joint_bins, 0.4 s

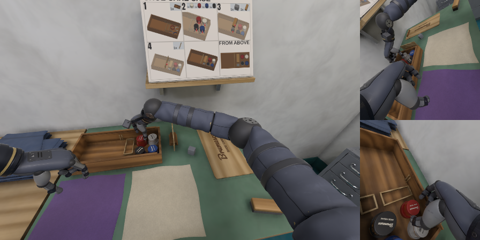R joints 81 11 -81 73 60 -58 30, 648 72 874, 5 3 -100, 81 58 6, 31, tips 15 15 124, 15 78 125, 7 44 71, -10 41 62, -21 39 55. L joints 67 82 -57 128 104 -64 -16, 400 247 944, 0 0 -100, -50 87 0, 31, tips 15 -15 124, 15 -78 125, 6 -44 74, -9 -41 66, -21 -39 59. Torso joints 596. Base. Head -11 37. Camera 136 -16 1322, 78 -16 -60, -20 -98 0

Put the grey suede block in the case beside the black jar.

129 180 136 179 159 118 92 106 128 125 128 128 133 128 128 128 129 128 128 129 128 128 130 128 129 128 128 128 129 127 84 128 128 128 128 128 128 128 128 128 128 128 128 128 128 128 128 128 128 128 128 128
